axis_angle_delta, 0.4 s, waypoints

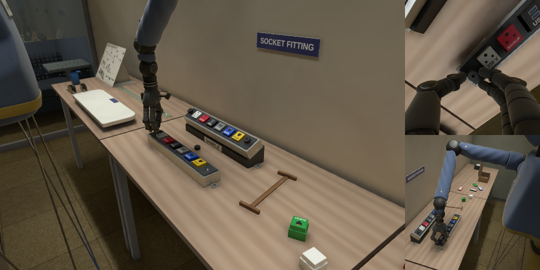R 614 149 862, 1 0 -100, -77 -64 0, 25, tips 0 -24 177, 15 23 178, -15 24 178. Base. Camera 92 -992 1396, 51 75 -43, 82 -58 -4

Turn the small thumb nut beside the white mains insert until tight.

position: -0.1 0.0 0.1; rotation: 0.00 0.00 1.00 50.2; gripper: 2.5; thumb: 0.0 0.0 0.0; index: 0.0 0.1 0.0; middle: 0.0 -0.1 0.0
base: 0.0 0.0 0.0
